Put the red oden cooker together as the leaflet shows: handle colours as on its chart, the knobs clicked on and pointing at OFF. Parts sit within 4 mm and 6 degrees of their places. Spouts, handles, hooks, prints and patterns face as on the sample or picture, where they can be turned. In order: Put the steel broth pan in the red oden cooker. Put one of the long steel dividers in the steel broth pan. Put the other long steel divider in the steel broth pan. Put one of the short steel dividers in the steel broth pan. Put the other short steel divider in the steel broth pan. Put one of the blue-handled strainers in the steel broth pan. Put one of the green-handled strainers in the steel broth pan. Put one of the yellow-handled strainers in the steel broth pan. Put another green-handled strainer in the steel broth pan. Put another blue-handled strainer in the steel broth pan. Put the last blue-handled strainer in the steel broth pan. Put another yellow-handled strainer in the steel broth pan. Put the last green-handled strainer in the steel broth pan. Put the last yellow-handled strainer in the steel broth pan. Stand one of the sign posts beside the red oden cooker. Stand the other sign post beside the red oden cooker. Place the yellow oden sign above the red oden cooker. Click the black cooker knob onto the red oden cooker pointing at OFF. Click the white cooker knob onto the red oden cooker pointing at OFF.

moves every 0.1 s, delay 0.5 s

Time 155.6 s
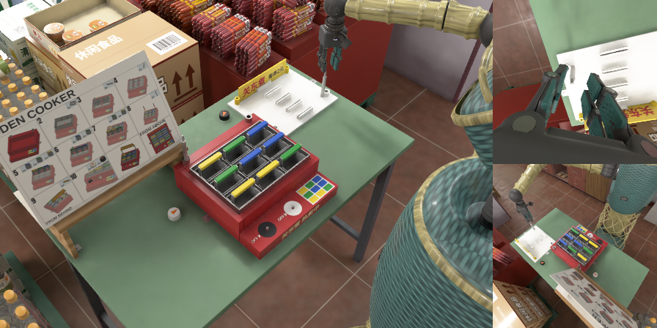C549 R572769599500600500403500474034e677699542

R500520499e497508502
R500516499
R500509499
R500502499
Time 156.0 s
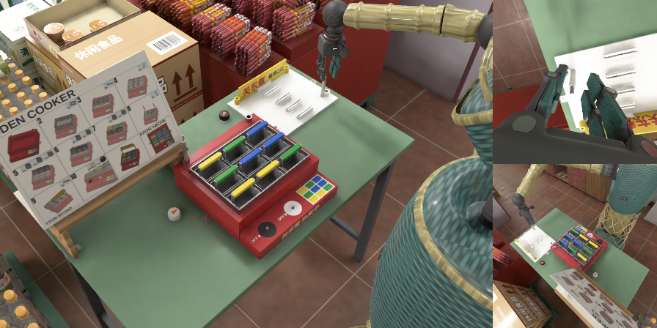C549 R572779599500600500403500474034e677700542

hold
R500498499500500500466
hold
hold
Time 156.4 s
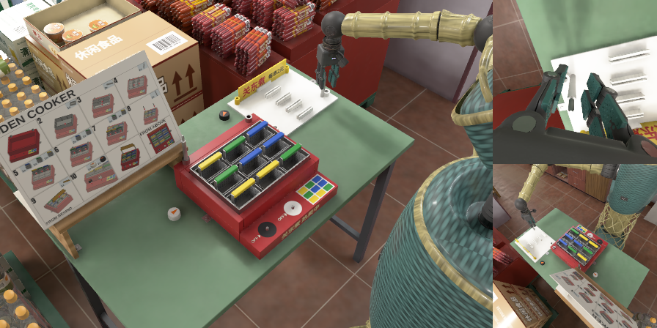C549 R572788599500600500403500474034e675703543

hold
hold
hold
hold
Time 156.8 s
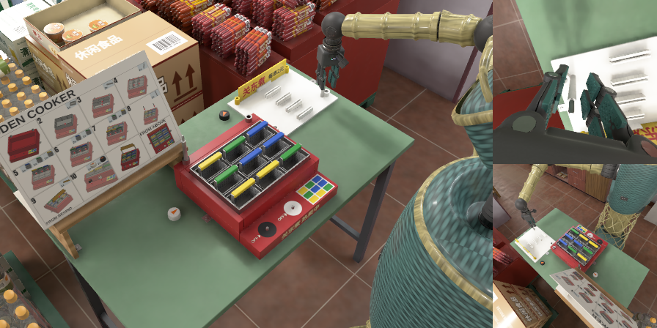C549 R573788599500600500403500474024e675703543

hold
R500500500
hold
R501500500
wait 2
R500488500
R499475499
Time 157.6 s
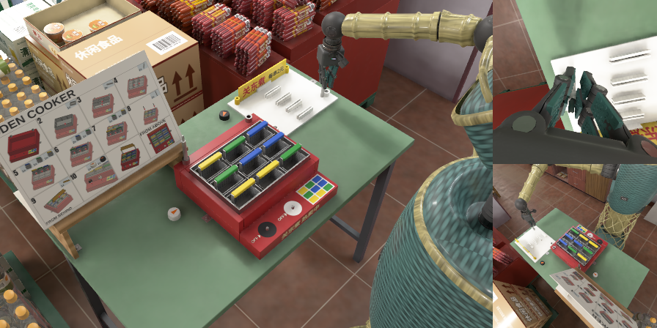C549 R573788599500600500403500474011e675703543

R494468495
R487468488
R473475478500501499500
R462482469500502499500e481492504
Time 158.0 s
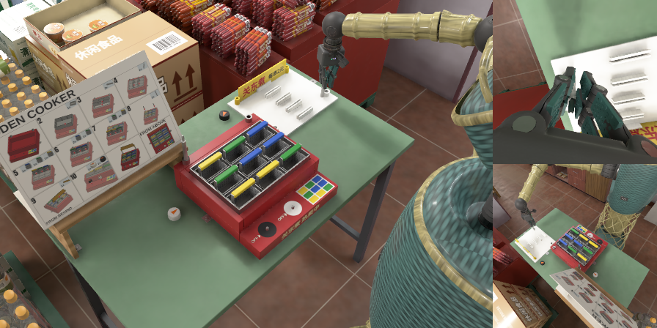C549 R573788599500600500403499474011e676703543

R455485464500503500500
R454485462500504500500
R454485461500504500500
R454486462500503501500e468490504
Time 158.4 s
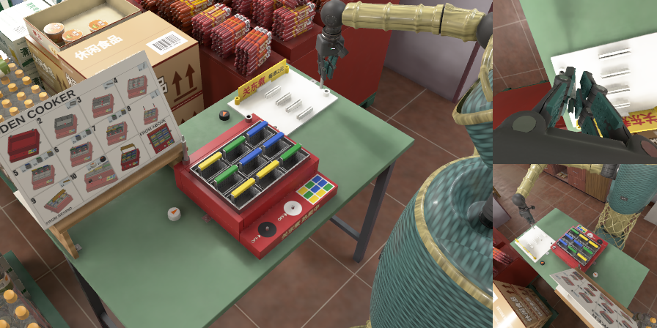C549 R569775596500600500403500474011e676700542

R455486463500503501500e468491503
R457487465499504500500e464489502
R456486464499504500500e462486500
R454485462500504501500e461487499
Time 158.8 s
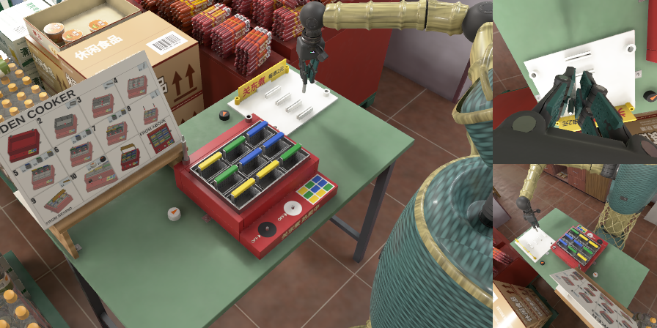C549 R550769581501600501402501479011e665694545

R454484462500504501500e460485497
R456486463500503500500e459487496
R461489468500502500500e463489495
R468493473e468492495
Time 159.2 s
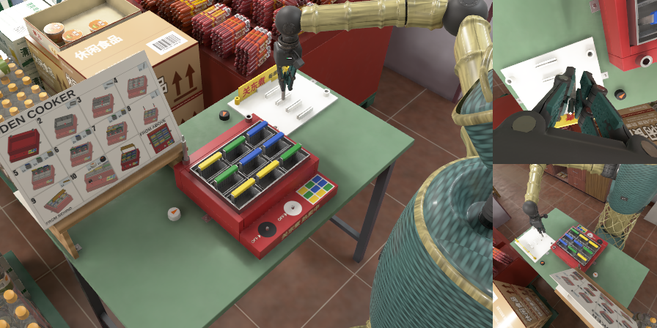C549 R531763565501600500401501485011e650689546

R480501482e480497497
R490509491e490504500
R497509497
hold
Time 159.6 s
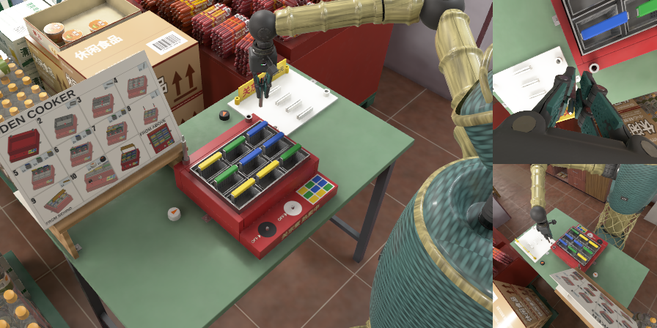C549 R511757549501600501401501490011e632683545

hold
R500499499500501500500
R499499499
hold
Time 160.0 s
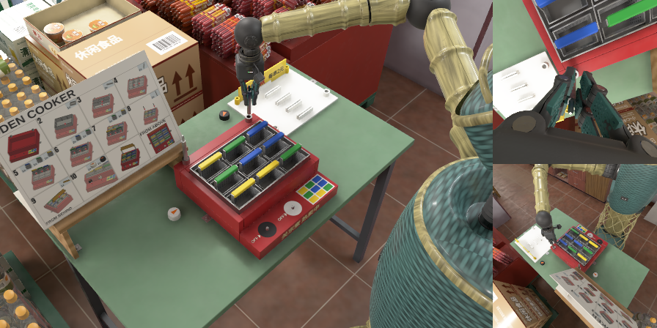C549 R503758542501600501400501490011e622682543

hold
hold
hold
R500502499
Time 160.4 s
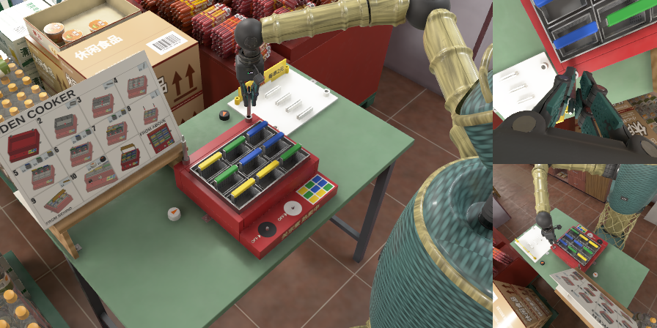C549 R503758542500600500400500491011e622682544

R501504499
R501505499
R500505499
R500505499
R500505499
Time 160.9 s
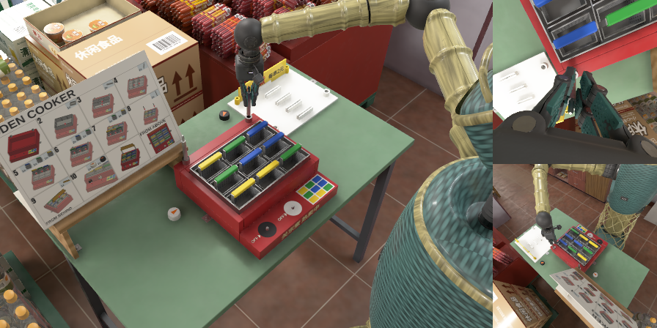C549 R503759542500600500400500491011e621682544

R500506499
R500506500
R500505500
R500505500
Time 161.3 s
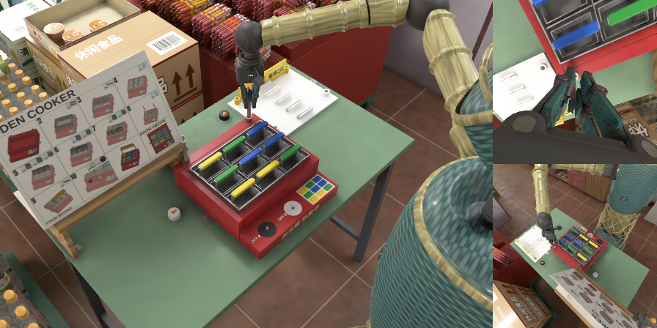C549 R503761542500600500400500491011e621683544

R500505499
R500504499
R500502499
hold
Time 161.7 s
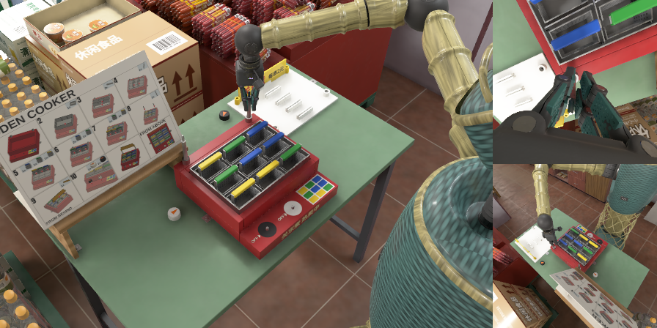C549 R503764542500600500400500491011e621683544

hold
R500500500500500500500
hold
hold
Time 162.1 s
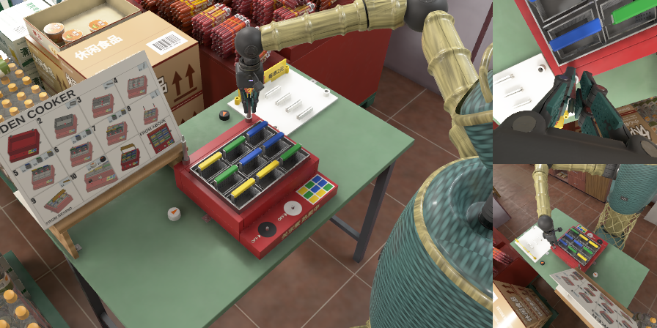C549 R503765542500600500400500491011e621684544

hold
hold
hold
hold
hold
R500500499500500500515
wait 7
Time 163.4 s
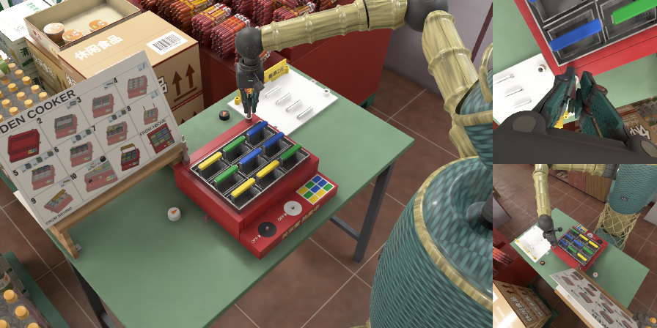C549 R503765542500600501400500491011e621684544

R500496500
R500486500
R500474500
R500461499e503487497
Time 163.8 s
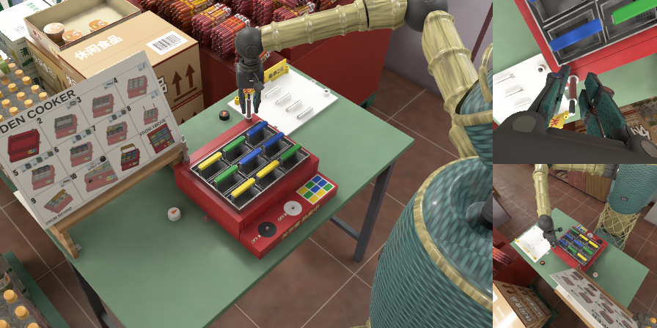C549 R503765542500600501400500491026e621684544

R500455501500500500492e504485496
R501467509e503489497
R503484519500502499500e503498500
R506505534500507499500
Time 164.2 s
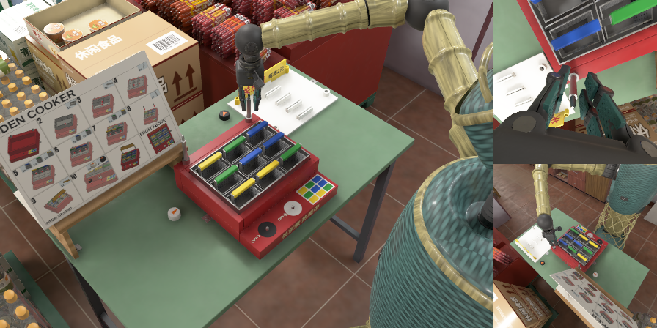C549 R503761542500600501400500491026e621683544

R507519545500513500500
R509524552500518500500
R509524554500522500500e499515504
R509525555501523500500e498517504
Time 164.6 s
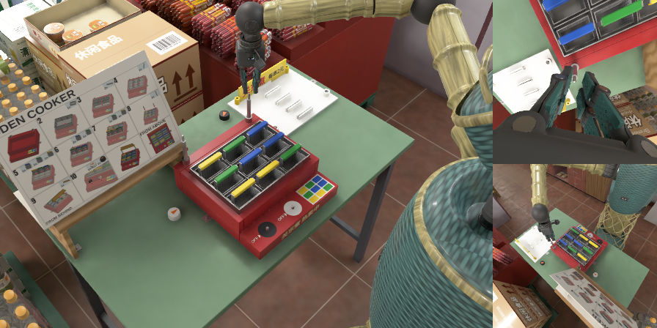C549 R504746545500600501400500492018e623677542

R510526555501523500500e496516503
R510526555501523500500e493515502
R510525554501523500500e488516502
R509525554502523500500e486517501
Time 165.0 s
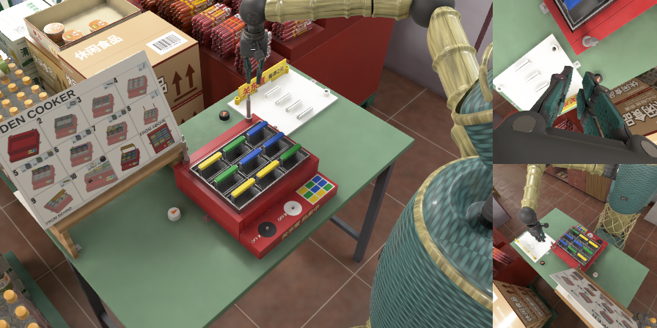C549 R507753565501600500401501513018e624680543

R508525553502522500500
R508526549501517501500
R507526541501510501500
R505526525502505500500
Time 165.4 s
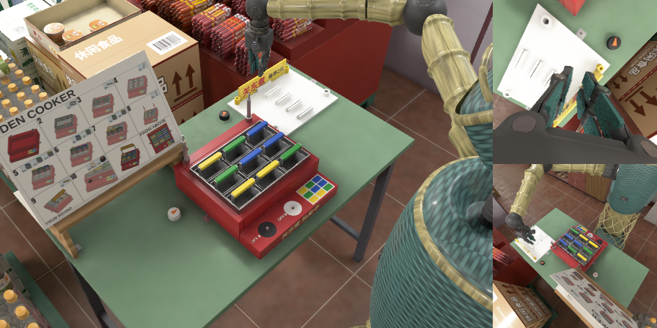C549 R512765589501600499411501546018e622688545

R501522510
R499512501
hold
hold
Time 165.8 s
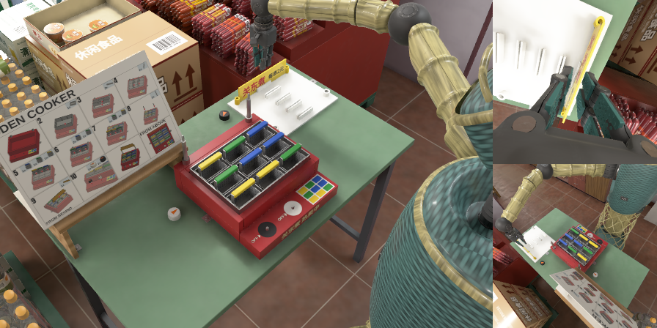C549 R515776612500600499428501569018e613696545

R500499500
hold
R500502499
R500511499e499508501
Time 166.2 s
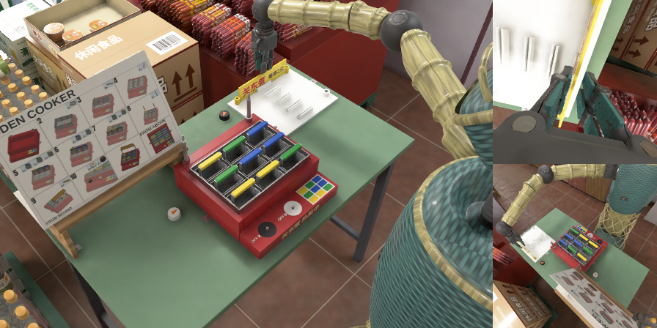C549 R516784616500600500430500571018e609701545

R499520499e497514501
R499523499
R500520499
R500510499
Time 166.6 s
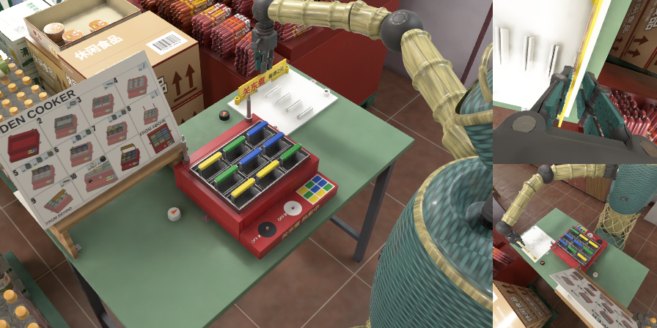C549 R516784617500600500430500571018e609701545

hold
R500499499
R500500499500500500482
hold
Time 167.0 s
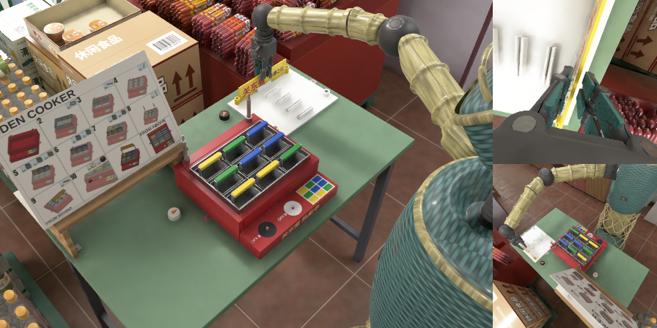C549 R516792617500600500430500571018e608705545

hold
hold
hold
hold
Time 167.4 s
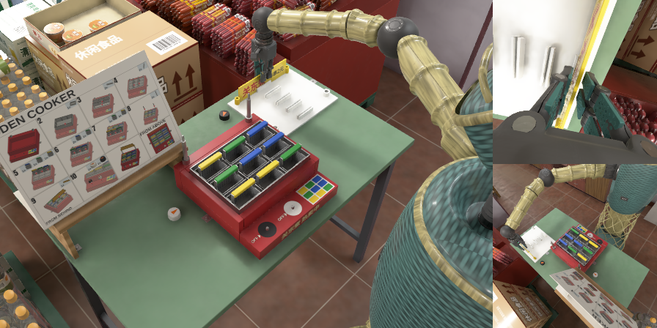C549 R516794616500600500430500571018e608707545

R500485499
R499471498
R496462489
R491460478e510479500
R485463464e511479500
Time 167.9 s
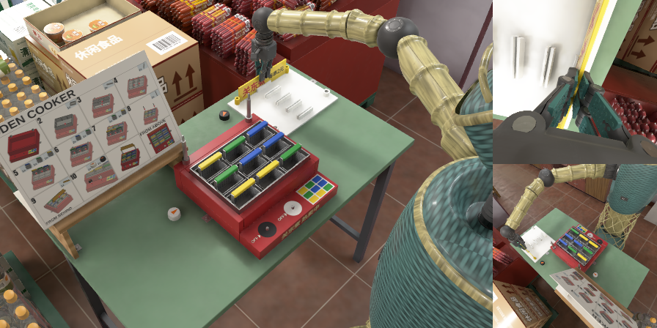C549 R516794616500600500430500571005e608707545

R481468453e509478499
R479470446e507476497
R479469446e502477496
R478469446e499479495
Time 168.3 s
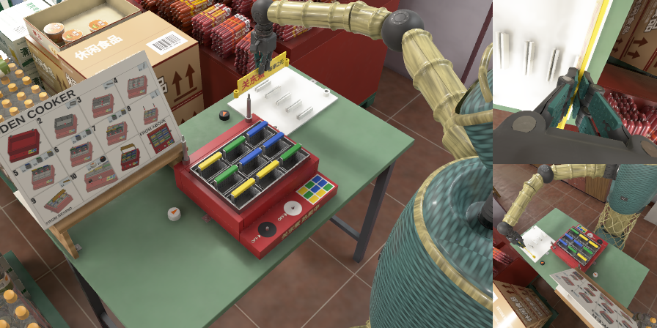C549 R515782613500600501430500571005e610701545

R478470446e496481495
R478470446e494480494
R478469446e491480493
R478469446e489481492
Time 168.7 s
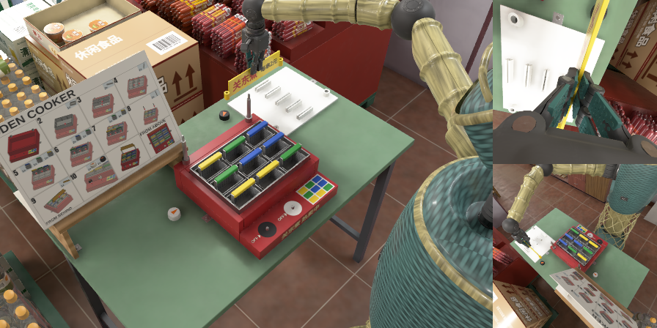C549 R507768593500600501430499571005e614691544

R478469446499500500500e487481491
R478469446e485481490
R478469446e483479488
R478470446e481480487
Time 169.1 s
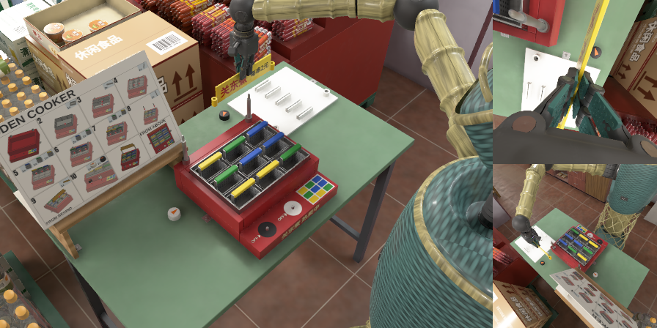C549 R498755570500600501430499571005e614681542

R479472448e481482487
R483485456e483488490
R487500467e485495493
R492513481e490503498
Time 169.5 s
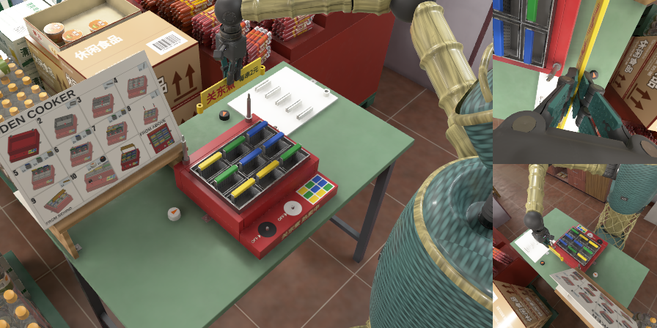C549 R488742547500600501430499571005e608673538

R496520491499500500500
R499514497
hold
hold
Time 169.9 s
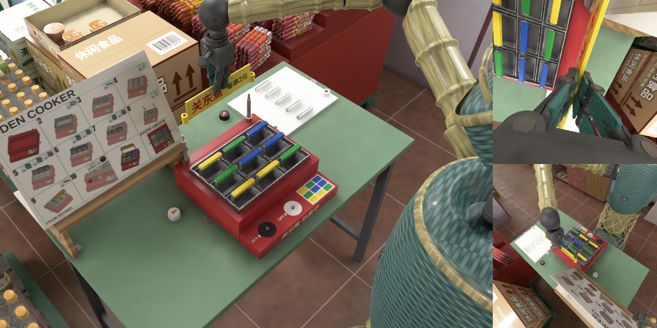C549 R480733526500600501430499571005e600665533

hold
hold
hold
hold
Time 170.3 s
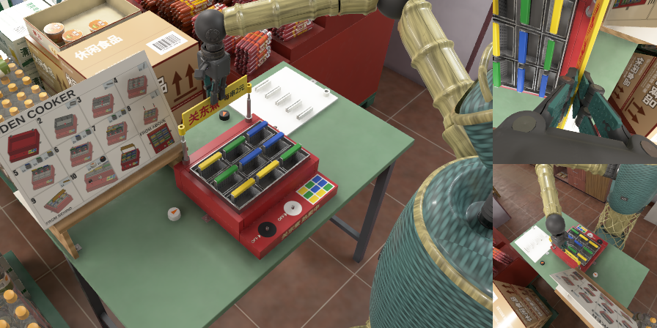C549 R479740523500600500430500571005e597667532

R500501499
R500503500
R500504500
R500505500
R500505500
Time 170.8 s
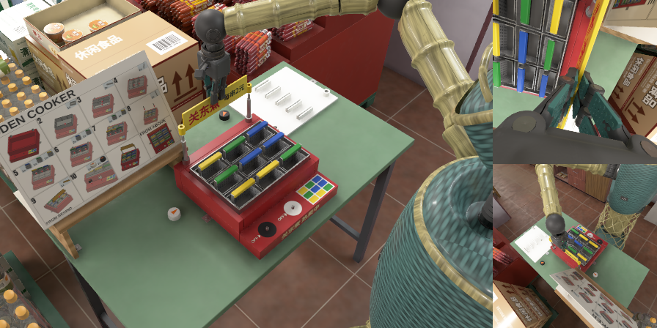C549 R479740523500600500430500571005e597667533

R500504500
R500504499
R500505499
R500505499
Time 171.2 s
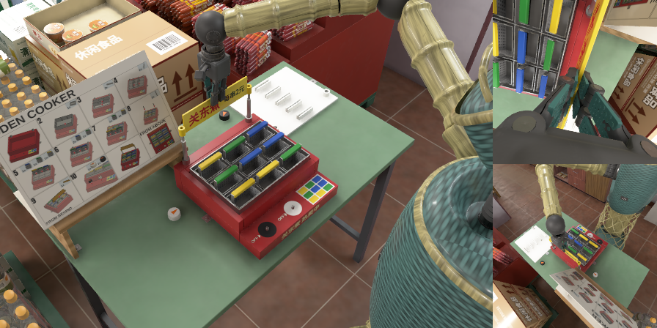C549 R479741523500600500430500571005e597667533

R500504500
R500504500
R500504499
R500504499
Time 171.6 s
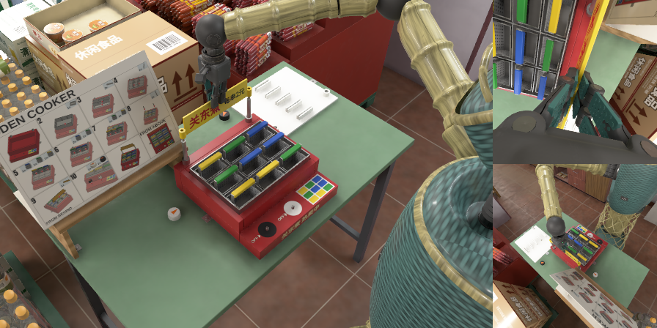C549 R479744523501600500430500571005e597668533

R500505499
R500504499e499504501
Re499504501
R500501500
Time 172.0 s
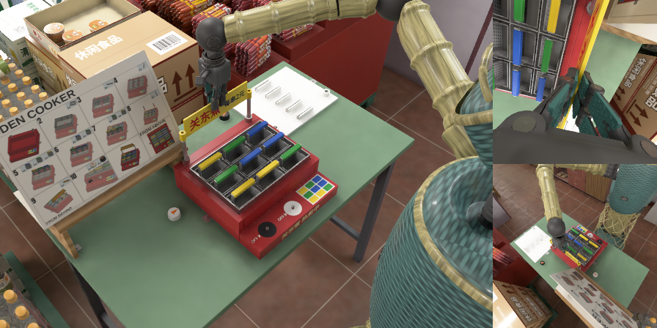C549 R479746523500600500430500571005e597669533

hold
hold
R500502500500500500512
hold
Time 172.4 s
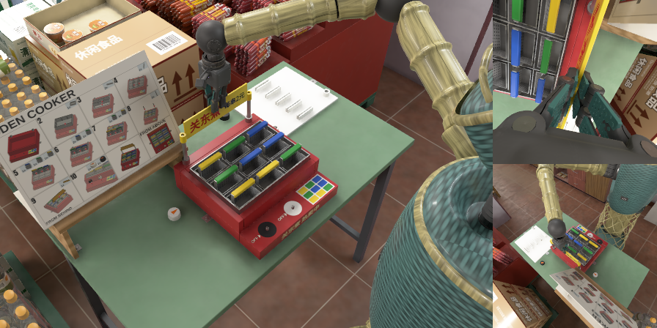C549 R479748523500600500430500571005e596669533

hold
hold
R500491499
R500478500
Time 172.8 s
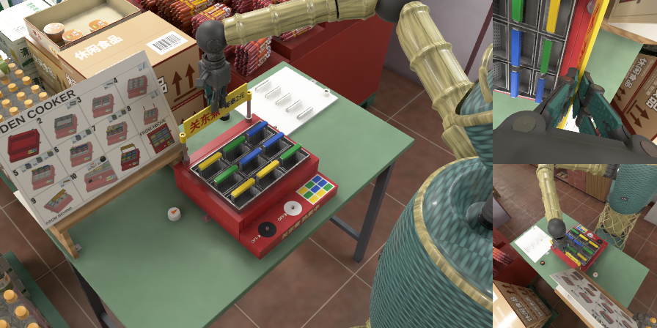C549 R479748523500600500430500571005e596670533

R500470507e503490497
R500468517500501500500e504492498
R501480531500505500532e504498501
R501499546500512500500e502507504
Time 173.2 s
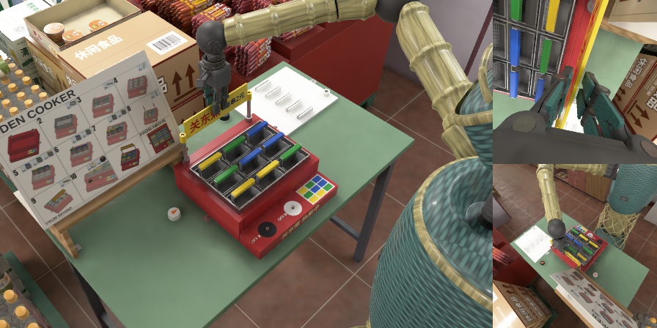C549 R479748523501600500430500571018e596670533

R502516554500519500500e499513505
R502525556500522500500e497515505
R502527556501523500500e494518505
R502529555501524500500
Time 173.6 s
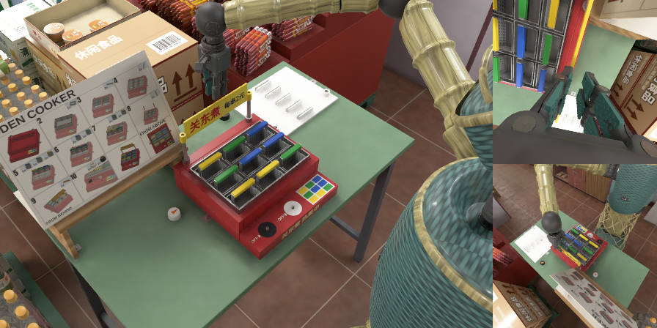C549 R479735528500600500431500572018e598666532

R501534552501521500500
R501543546501515500500
R501552533501509500500e490529504
R500558519502504501500e493533506
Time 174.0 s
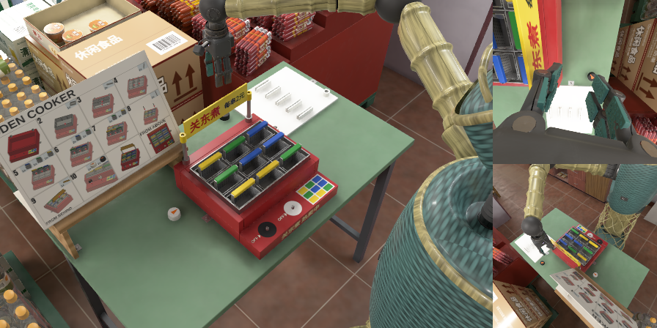C549 R480743552501600499454501589050e598671534

R500562508e494531505
R500562502e493529503
R500553499e493525502
R500539498e494518501
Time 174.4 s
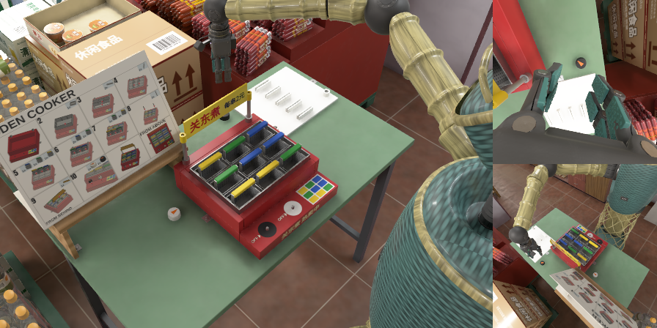C549 R480759573501600499480501598050e593680536

R500521498e497510501
R500508498e500506501
Re500503501
R499499499500500500500
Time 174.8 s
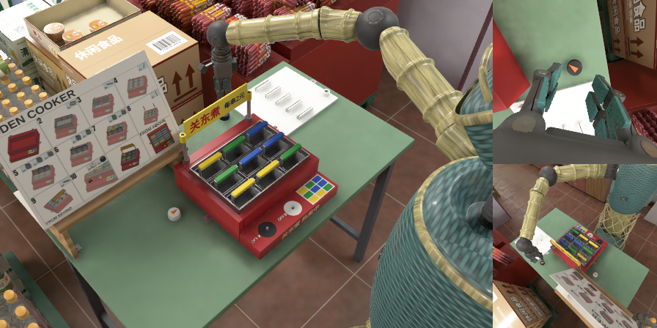C549 R480785577501600500482500598050e589694537

hold
R500503499
R500510500500501500500
R500518500
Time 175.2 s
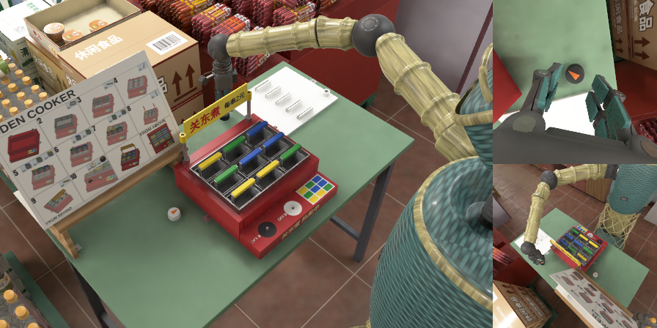C549 R480794577500600500482500598050e588700538

R500522500500501500500
R500521499
R500516499
R501510499
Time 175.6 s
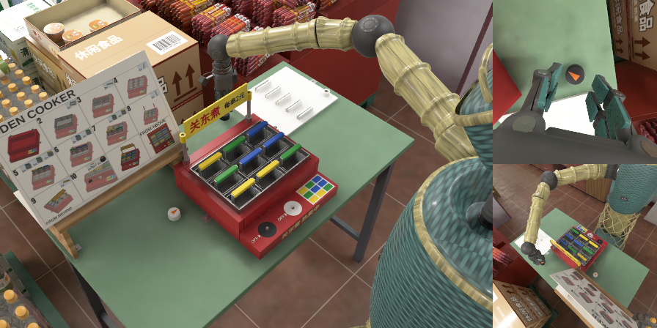C549 R480795577500600500482500598050e588700538

R501505500
hold
hold
R500499499500500500460
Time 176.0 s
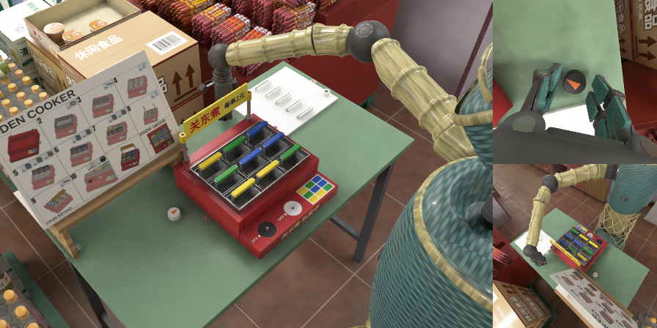C549 R480804577500600500483500599050e586704537

R500499499500500500460
R500499500500500500460
R500499500500500500490
R500499499500500500490
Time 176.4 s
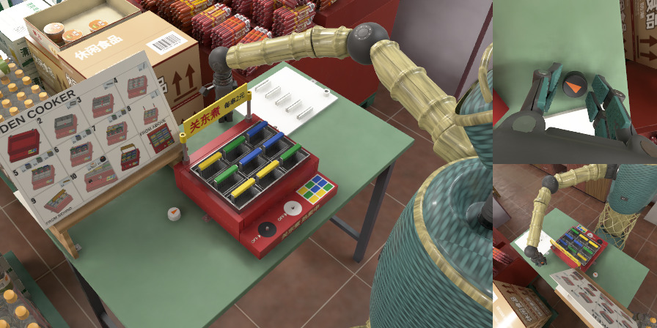C549 R480806577500600500483500599050e585706537

R500499499500500500490
hold
hold
hold
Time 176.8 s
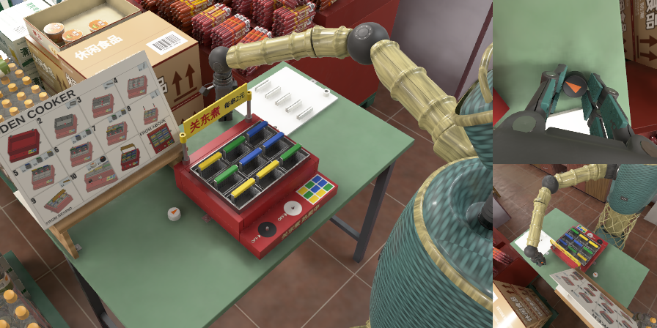C549 R480806577500600500483500599036e585706537

hold
R499486500
R501471499e506485502
R508455497e517476505
R517449494e528470507
R531454489500501500500e541468510
R545465484499502499500e553470511
R554477481499504499500e559476511
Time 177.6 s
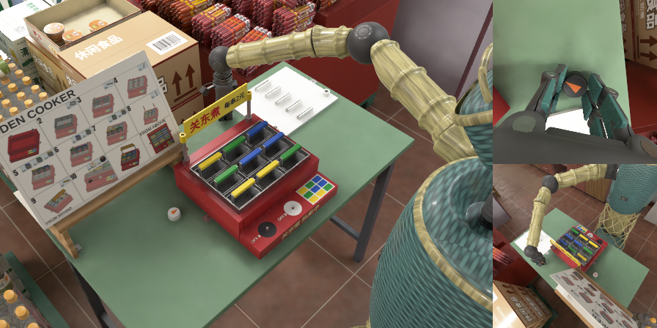C549 R480804577500600500483500599035e586705537

R558485480499506499500e562482509
R558488478499507499500e562488507
R556488474499508499500
R551487467499509499500
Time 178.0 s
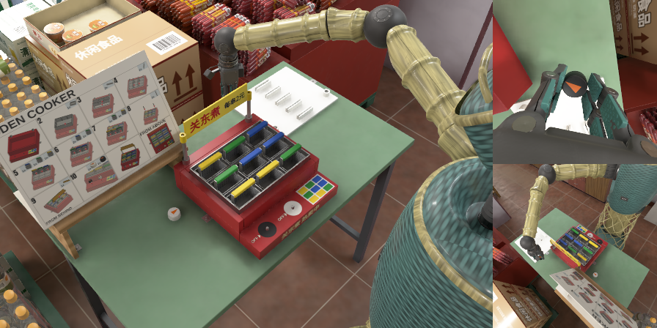C549 R488784574500600501484499599035e598692540

R544487458499508499500e548492498
R531486449499508499500e535493497
R518486442498508499500e520492497
R504486439498508499500e502489497
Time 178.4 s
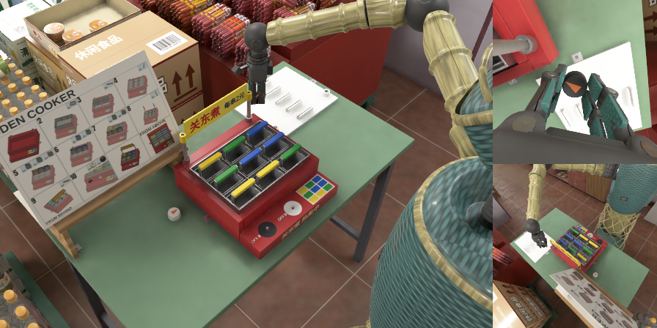C549 R512777566500600501492499600035e625684544

R494488437499508499500e488485496
R489488436499508499500e479482495
R488488437499508500500e476483495
R487488437499509500500e472482494
